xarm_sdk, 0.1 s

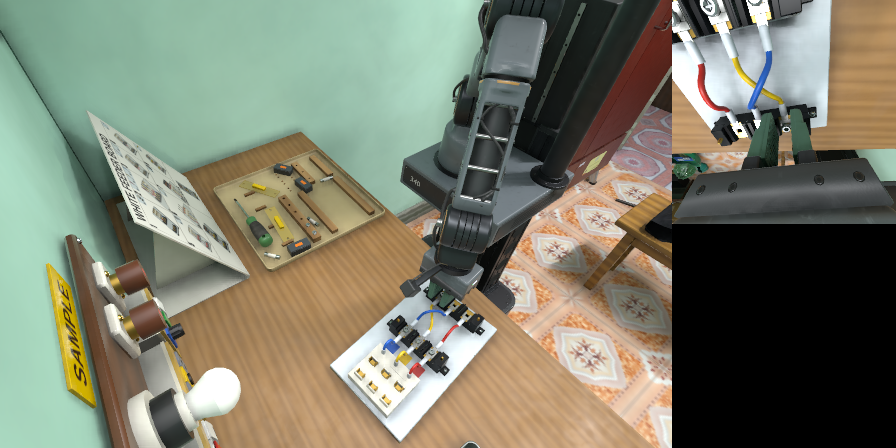R 380 232 854, 0 0 -100, 12 -99 0, 18. Base. Camera 796 447 1484, -41 -56 -72, -81 58 0
arm.set_servo_cartesian([379.7, 232.1, 854.0, -179.9, 0.0, 6.7])
arm.set_gripper_position(160)
base.move(0.0, 0.0, 0.0)

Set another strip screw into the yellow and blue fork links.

arm.set_servo_cartesian([380.8, 229.3, 876.9, -179.9, 0.1, 6.8])
arm.set_gripper_position(196)
